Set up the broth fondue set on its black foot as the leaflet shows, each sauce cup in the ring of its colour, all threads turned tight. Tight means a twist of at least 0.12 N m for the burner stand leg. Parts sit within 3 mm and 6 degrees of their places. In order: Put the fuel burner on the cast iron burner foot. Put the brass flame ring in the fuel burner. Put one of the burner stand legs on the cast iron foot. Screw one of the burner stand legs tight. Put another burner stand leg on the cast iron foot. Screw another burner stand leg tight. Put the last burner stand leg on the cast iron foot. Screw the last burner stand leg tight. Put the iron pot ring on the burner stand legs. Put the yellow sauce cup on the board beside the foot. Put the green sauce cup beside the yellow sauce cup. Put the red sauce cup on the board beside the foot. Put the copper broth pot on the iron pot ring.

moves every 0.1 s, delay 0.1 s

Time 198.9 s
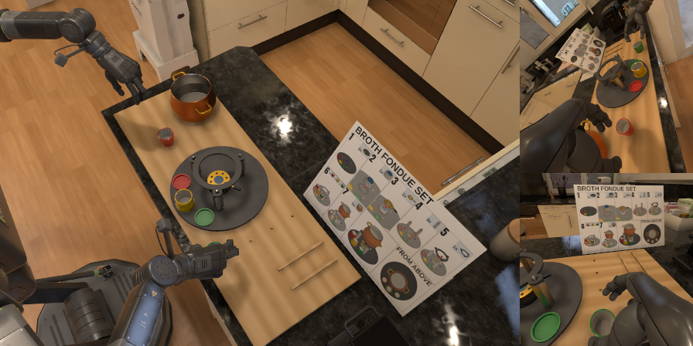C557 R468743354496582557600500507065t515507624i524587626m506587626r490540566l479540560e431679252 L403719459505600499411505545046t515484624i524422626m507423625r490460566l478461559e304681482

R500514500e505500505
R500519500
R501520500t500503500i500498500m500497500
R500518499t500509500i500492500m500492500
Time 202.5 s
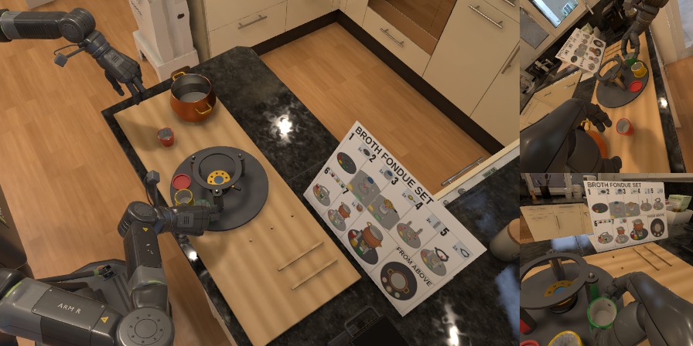C557 R458747382506582557599500489042t515519624i524576625m506575625r490543556l478542551e449685285 L403719459505600499411505545046t515484624i524422626m507423625r490460566l478461559e304682482

R500503498499500499500
R500506498
R500508498
R500509498
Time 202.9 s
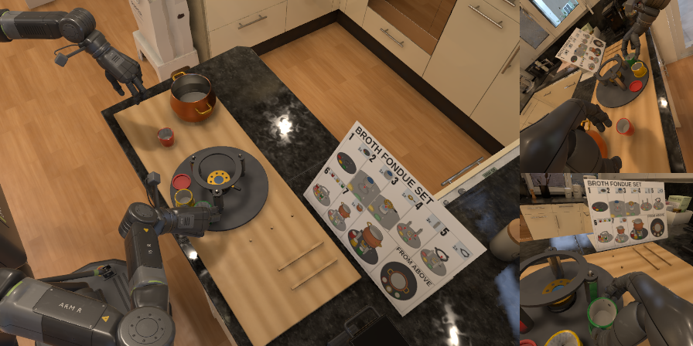C557 R458749382507583556599499489042t515519624i524576625m506575625r490543556l478542551e449686285 L403719459505600499411505545046t515484624i524422626m507423625r490460566l478461559e304682482

R499507499
R498504500
Rt500512498i500494499m500494499
R499500499t500504500i500498500m500498500
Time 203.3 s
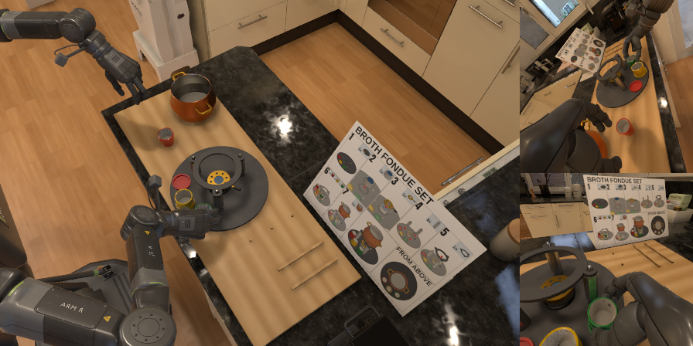C557 R458751382507583556599499489042t515519624i524576625m506575625r490543556l478542551e449687286 L403719459505600499411505545046t515484624i524422626m507423625r490460566l478461559e304682482

Rt500499500i500501500m500501500
Rt500498500m500501500
Rt500498500i500502500m500502500
Rt500498500i500502500m500502500
Rt500494500i500505500m500505500r500499501l500499501
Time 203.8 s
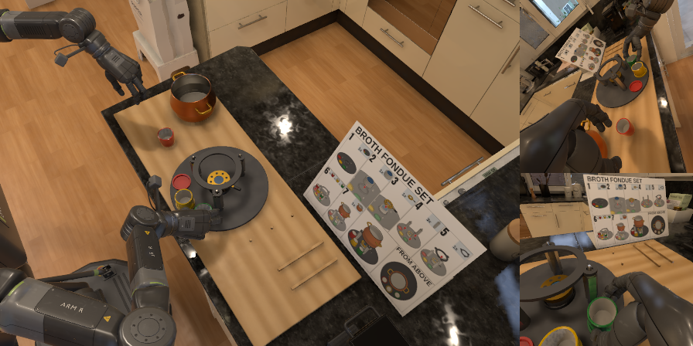C557 R458752382507583556599499489047t515516624i524579626m506578625r490543556l478542551e449688286 L403719459505600499411505545046t515484624i524422626m507423625r490460566l478461559e304682482

Rt500492500i500506500m500507500r500499502l500500503
Rt500494500r500498506l500499503
Rr500499504l501497504
Rl501498505
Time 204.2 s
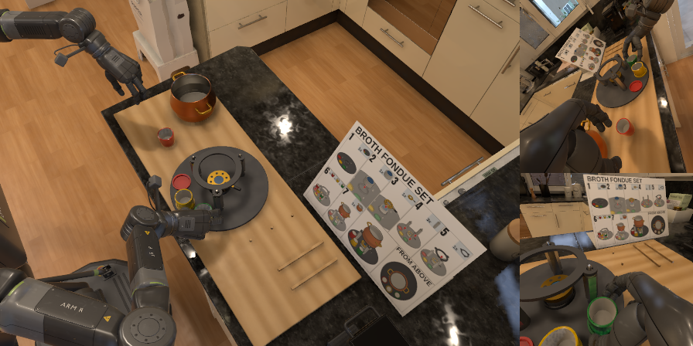C557 R458752382507583556599499489060t515509624i524584626m506584625r490541561l478540555e449688286 L403719459505600499411505545046t515484624i524422626m507423625r490460566l478461559e304682482

Rr500500502l500500503
Rl500501503
Rr500500502l501500502
Rr500500502l501500501
Rr500500502l501500501
Rr500500502
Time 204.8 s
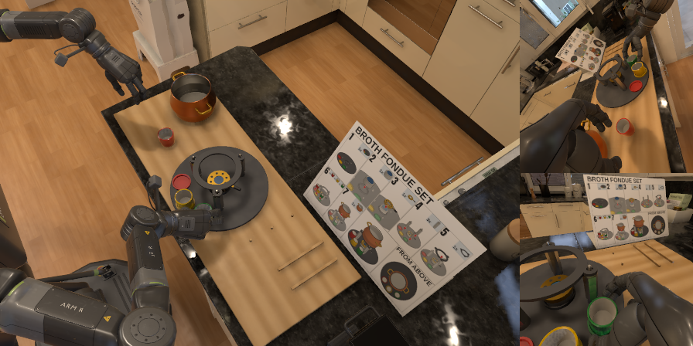C557 R458752382507583556599499489061t515509624i524584626m506584625r490541565l479539560e449688286 L403719459505600499411505545046t515484624i524422626m507423625r490460566l478461559e304682482

Rr500500502
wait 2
R499492498 L504505498496489502500t500505500i500495500m500494500
R500484497500499500500 L509511496492478504500t500510500i500490500m500490500
R501476491500496500500e496484484 L512514495490472504500
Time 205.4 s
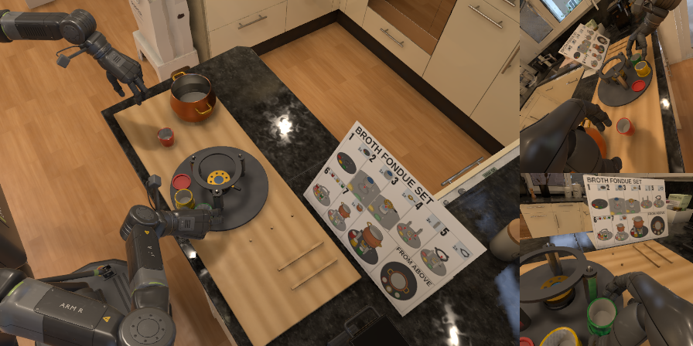C557 R458749381507583556599499490061t515509624i524584626m506584625r490541566l479539560e449686284 L405722458502600494405504532055t515488624i524418626m507418625r490460566l478461559e305682482

R502473484500492500500e492478470 L512514496489471503500
R503470479499489500500 L511514496489471502500
R502470477499488500500 L511515495489471501500
R502467477499488500500 L511514495489471499500
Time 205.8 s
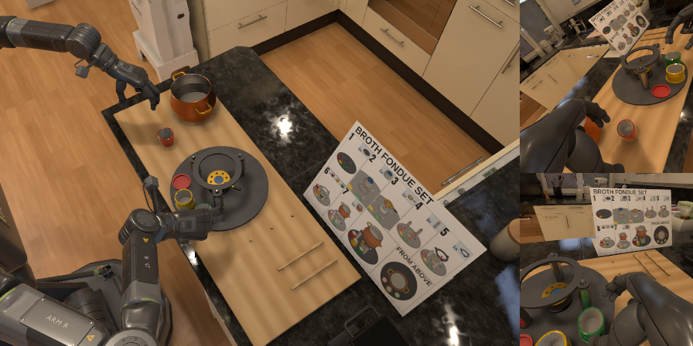C557 R459738374499583555600499503061t515509624i524584626m506584625r490541566l479539560e444678271 L410728456505598480400503491066t515494624i524413626m507413625r490460566l478461559e307684482

R503468477499488500500 L510515496488471498500
R504468478499488500500 L510515496488471497500
R503469478499488500500 L510515496489471496500
R503469479499488500500 L510515495490471495500e508514497
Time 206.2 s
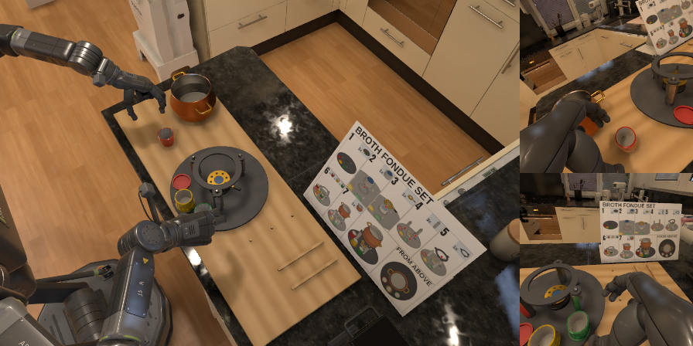C557 R460725365490584553598499520061t515509624i524584626m506584625r490541566l479539560e434674256 L415734454519593469413501452066t515494624i524413626m507413625r490460566l478461559e308689481

R503470479499488500500 L509515495490471494500e509516496
R502473482499489500500 L509515495491471493500
R501479486499492500500 L509516495492471492500
R501486490499494500500 L509513495493474492500
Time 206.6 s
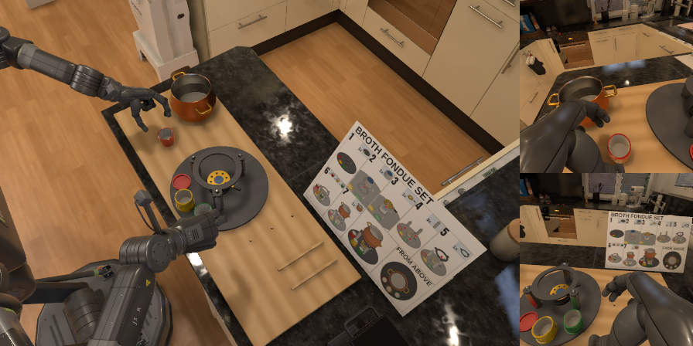C557 R461714357482585550594499534061t515509624i524584626m506584625r490541566l479539560e427673248 L420740452540586469439500421066t515494624i524413626m507413625r490460566l478461559e312698479

R501491494499496500500 L507511496495479493500
L504506498497487495500
R499498500
hold
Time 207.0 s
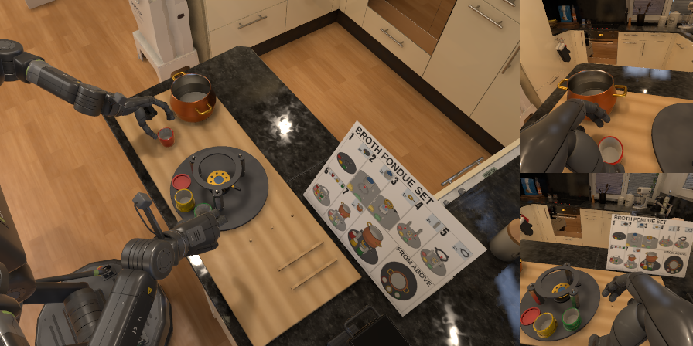C557 R462712355481585549593500537061t515509624i524584626m506584625r490541566l479539560e426674246 L422744451552582474456500410066t515494624i524413626m507413625r490460566l478461559e316704477

hold
hold
hold
L499507500
L499514500
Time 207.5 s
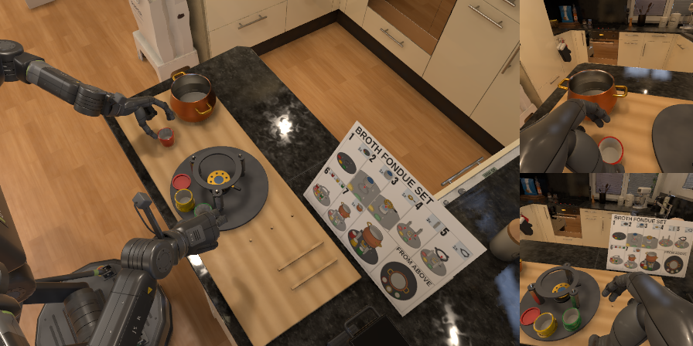C557 R462712355481585549593500537061t515509624i524584626m506584625r490541566l479539560e426674247 L422744451552582474456500410066t515494624i524413626m507413625r490460566l478461559e315705477

L499520500
L499520500t500496500i500501500m500503500e502506497
L499516500t500491500i500507500m500508500
L499511500t500487500i500510500m500512500
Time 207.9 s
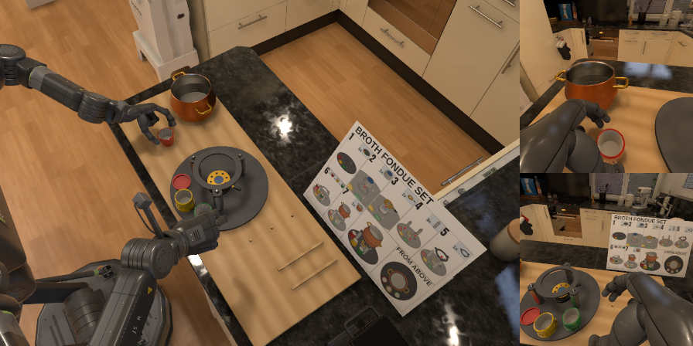C557 R462712355481585549593500537061t515509624i524584626m506584625r490541566l479539560e426674247 L422752451552582474456500410060t515490624i524414626m507416625r490460566l478461559e315707476

L499506500i500510500m500511500
Lt500497500i500505500m500505500
Lt500502500m500501500
Lt500494499i500503499m499504499r500500499
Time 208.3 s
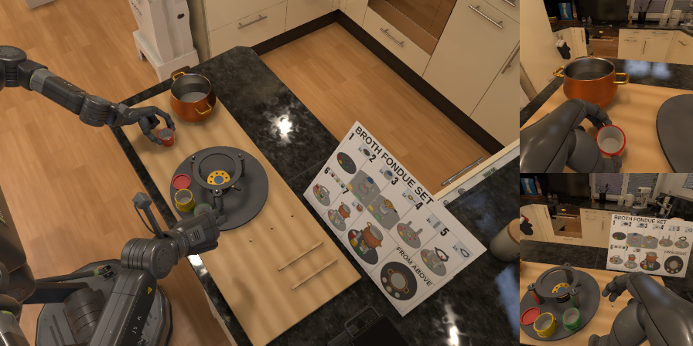C557 R462712355481585549593500537061t515509624i524584626m506584625r490541566l479539560e426674247 L422754451552582474456500410046t515484625i524423626m507424626r490460566l478461559e315708475

Lt501485498i499507499m499507498r500500497l501499498
Lt501479496i499510498m499509497
Lt501481496r500500497l501499497
Lt501480495i499511498m500511497r500500497
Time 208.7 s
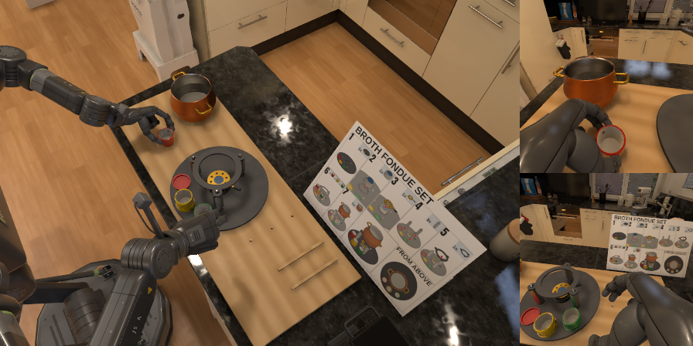C557 R462712355481585549593500537061t515509624i524584626m506584625r490541566l479539560e426674247 L422754451552582474456500410041t515481624i523424625m506426625r490460562l479460557e315708475

Lt501480496l500500498
L500494499t501481496m500510498r500500497l500500498
L501486495500499500500l500500498
L506482485500498500500t501482497m500509498r500499497l500499498
L511485469500496500500t501483497i499509499l500499498
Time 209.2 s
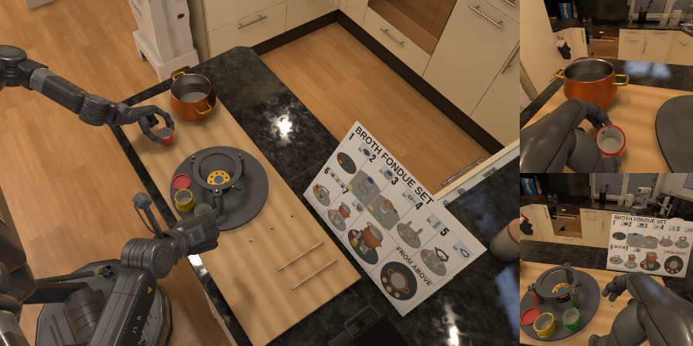C557 R462712355481585549593500537061t515509624i524584626m506584625r490541566l479539560e426674247 L423751450552582475457500410041t515482624i523425625m506426625r490460559l479460554e318708475

L516489458500495500500t501484497m500508498r500499498l500499498e542512486
L518491454500494500500t501485497i500508499m500507498l500499498e547513481
L518492453500494500500t501486498i500507499r499499499e548513477
L517492453500494500500t501487498m500506499r499499499e549512472
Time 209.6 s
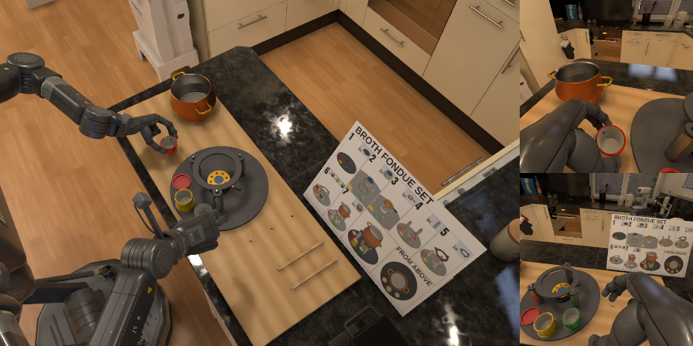C557 R462712355481585549593500537061t515509624i524584626m506584625r490541566l479539560e426674247 L430746433554582479464500407042t515482624i524425626m506426625r490459557l478459552e336713468

L516492455500494500500t501488498i499506499e546510470
L515493458500495500500r500499499e542508468
L512498467500496500500e531507473
L507506481t500488498r500499499e517507482
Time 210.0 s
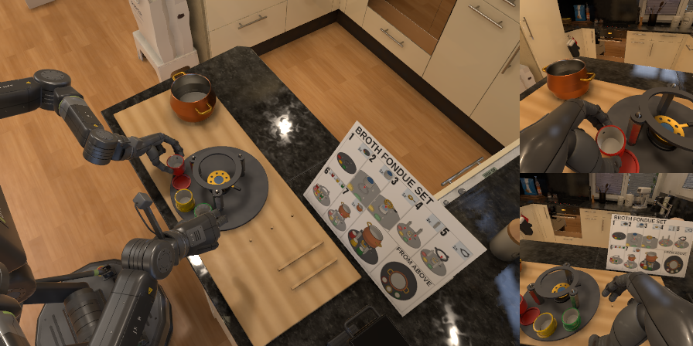C557 R462712355481585549593500537061t515509624i524584626m506584625r490541566l479539560e426673247 L437744415555582483471500404042t515482624i524425626m506426626r490458556l478458551e353717456

L502509493e506505492
L499505499
R498498501
L498499500
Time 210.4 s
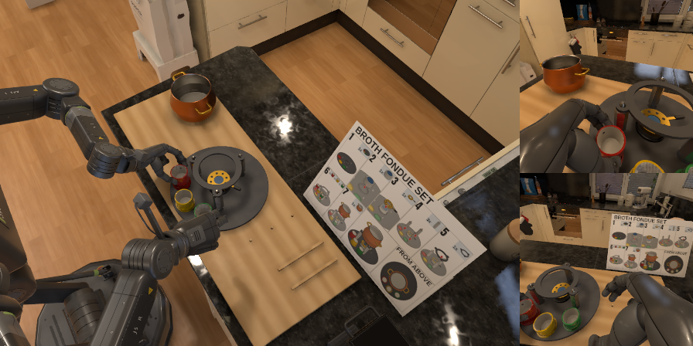C557 R462712355481585549593500537061t515509624i524584626m506584625r490541566l479539560e426674247 L438747412555582484472499404042t514482624i524425625m506426626r490457556l478458551e354718454

hold
hold
L499501500501500501500
L499503500501500503500
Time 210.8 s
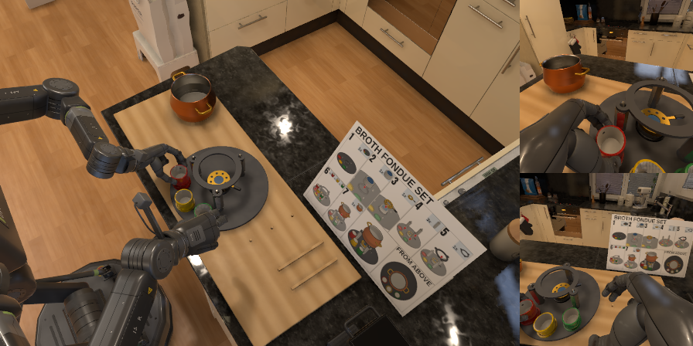C557 R462712355481585549593500537061t515509624i524584626m506584625r490541566l479539560e426674247 L438747411555582484472500404042t514482624i524425625m506426626r490457556l478458551e354718454

L499506500
L499507500
L498508500
L498506501
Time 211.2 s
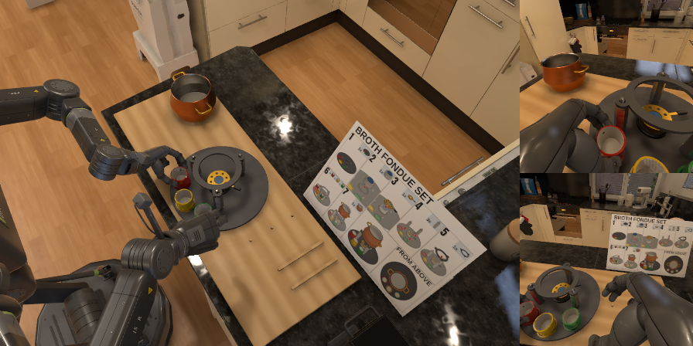C557 R462712355481585549593500537061t515509624i524584626m506584625r490541566l479539560e426674247 L438750411553583484472500404042t514482624i524425625m506426626r490457556l478458551e354719453

L499504501
Lt501491499i499504500m500504499
Lt500497500i500501500m500501500
Lt500501500i500499500m500499500
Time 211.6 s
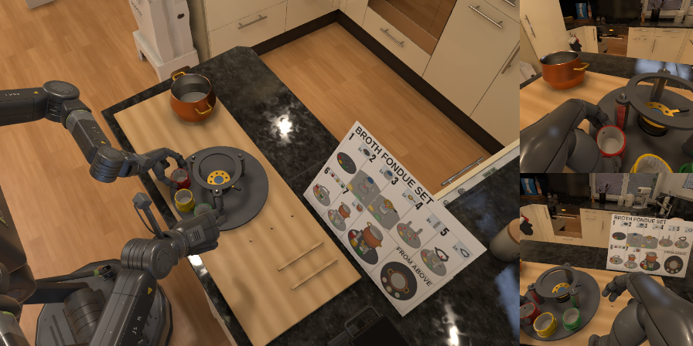C557 R462712355481585549593500537061t515509624i524584626m506584625r490541566l479539560e426674247 L438751411553583484472500404045t514484624i524424626m506425626r490457556l478458551e354720453

Lt500501500i500499500m500499500
Lt500502500i500498500m500498500
Lt500502500i500497500m500497500
Lt500505500i500495500m500493500r500501501l500501501
Lt500507500i500493500m500491500r500501502l501502503
Lr500502506l501502505
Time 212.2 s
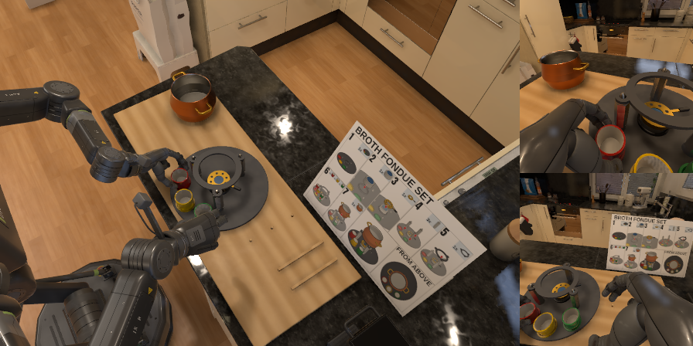C557 R462712355481585549593500537061t515509624i524584626m506584625r490541566l479539560e426674247 L438751411553583484472500404055t514489624i524418626m506418626r490458557l478460552e354720453

Lt501503500m500497500r500501504
hold
Lr500500502l500500502
hold
Lr500500502l500500502
Lr500500502l500500502
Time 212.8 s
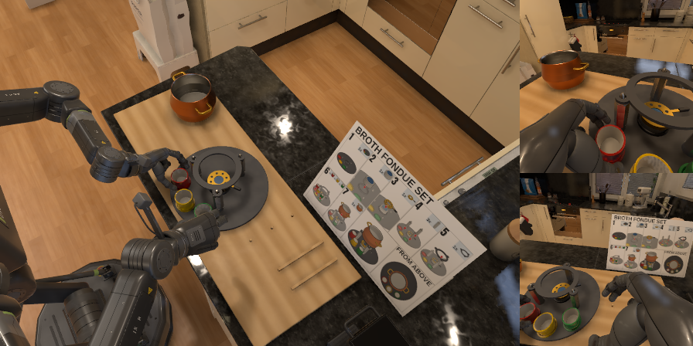C557 R462712355481585549593500537061t515509624i524584626m506584625r490541566l479539560e426674247 L438751411553583484472500404062t515492624i524415626m506415626r490459564l478461558e354720453

Lr500500502
Lr500500502l501500502
Lr500500502
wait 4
L498499501
hold
hold
L499499501
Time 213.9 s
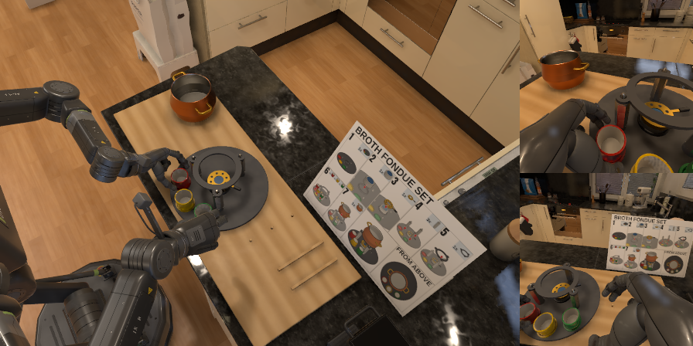C557 R462712355481585549593500537061t515509624i524584626m506584625r490541566l479539560e426674247 L438751411553583484472500404062t515492624i524415626m506415626r490459566l479461560e354720453

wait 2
R498501513t500498500i500502500m500502500 L499487501
R497504527500499500500 L499474502t500501500i500498500m500499500
R496507543499498500500 L498463510500501500500e504481510
R496509552499497500500e535485544 L497460521501503501500e498476518
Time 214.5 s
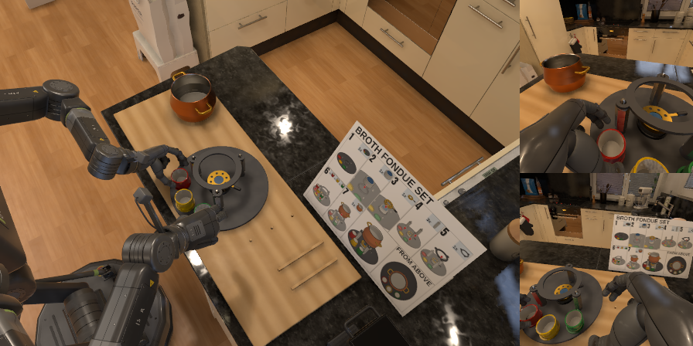C557 R461713362480585549592500538064t515507624i524586626m506586625r490541566l479539560e433671254 L438745412553583484472500404062t515492624i524414626m506415626r490459566l479461560e355716455

R495509557499497499500e534486551 L496469537502506503500e485476527
R494509558499497499500e531490554 L495481548503510504500e472478532
R494509557499497499500e526495555 L494490554503511504500e464480532
R494508556500497499500e522498556 L494492554503512504500e463481528
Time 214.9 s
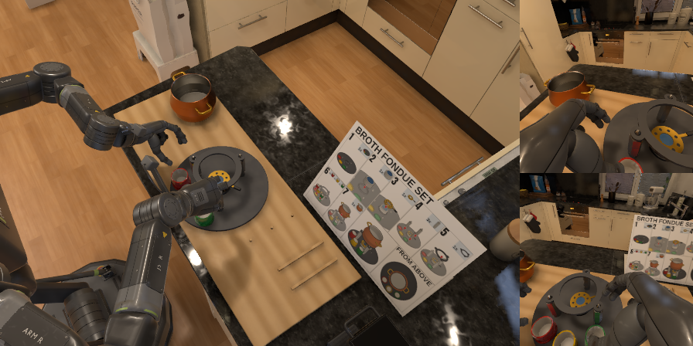C557 R460718385478586546590500543064t515507624i524586626m506586625r490541566l479539560e446666277 L437734428547586482462501407064t515492624i524414626m506414626r490459566l479461560e345707467

R494509556500497499500e517500557 L494494554503512504500e463482524
R495509556499497499500e513501558 L495494554503512504500e466482520
R495509556499497499500e509503559 L495494554503512504500e470482516
R495509556e505504558 L495494555504512504500e473483513
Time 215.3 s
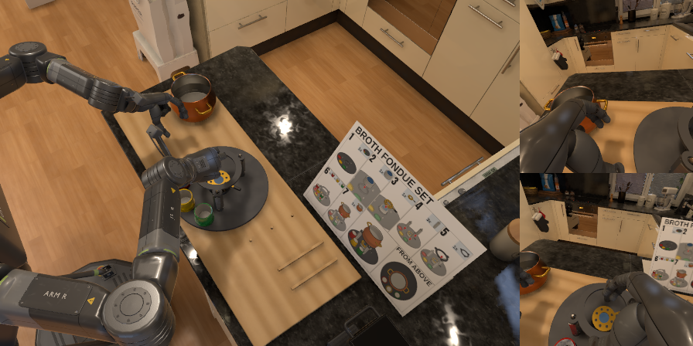C557 R458722408477587544588500547064t515507624i524586626m506586625r490541566l479539560e452667301 L434732450539590478447502415064t515492624i524414626m506414626r490459566l479461560e331699476

R495509556500498499500e500505557 L494494554504511504500e477484510
R495509556499497499500e496506559 L494494554504511504500
R495509556499497499500e492508557 L494494553503512504500
R495509555500497499500e488509557 L495494553504512505500
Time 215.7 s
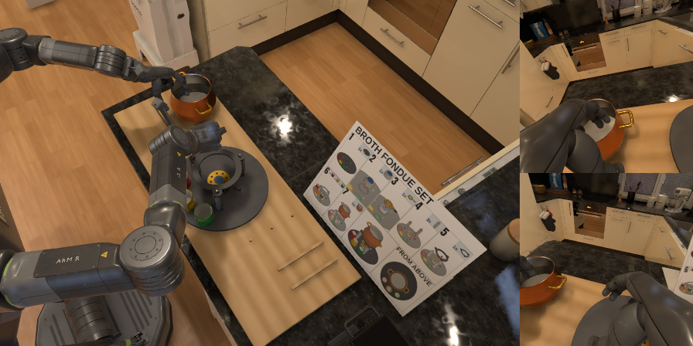C557 R456726432476588541586500550064t515507624i524586626m506586625r490541566l479539560e450669325 L432731472529593477434502425064t515492624i524414626m506414626r490459566l479461560e322693479

R496509554500497499500 L495494553504512504500
R496509555500497499500 L495495553504512504500
R497509553500498499500 L496496551504511504500
R497507548500498499500 L496499545504511504500
